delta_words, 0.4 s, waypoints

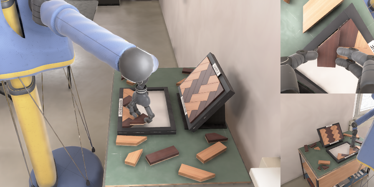R 2 1005 1262, 0 100 0, -73 0 68, 45, tips 0 -35 159, 15 33 160, -15 33 160. Base. Camera 1094, 0 55 83, 100 0 0

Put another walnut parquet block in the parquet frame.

R left 1 down 7 away 1 tipaway 0 close 15t500510496i500492497m500492497 B500500500
